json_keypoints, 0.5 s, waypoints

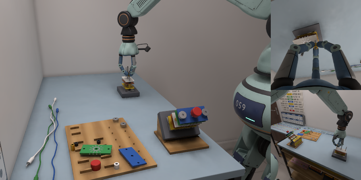R 426 -430 121, -2 0 -100, 71 70 -2, 8, tips 0 -12 146, 11 6 146, -10 6 146. Base. Camera 708 654 405, -26 -91 -32, -96 28 0
{"arm": {"points": [428.9, -429.2, 240.9, 416.2, -439.4, 121.2, 436.1, -419.8, 120.6], "thumb": [0.0, -12.2, 146.1], "index": [10.8, 5.6, 146.0], "middle": [-10.1, 5.6, 145.6]}, "base": [0.0, 0.0, 0.000]}

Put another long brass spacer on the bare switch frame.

{"arm": {"points": [427.5, -428.8, 218.9, 416.2, -439.4, 99.1, 436.1, -419.8, 98.7], "thumb": [0.0, -13.0, 146.1], "index": [11.8, 6.5, 146.0], "middle": [-11.2, 5.7, 145.8]}, "base": [-0.2, 0.0, 0.001]}
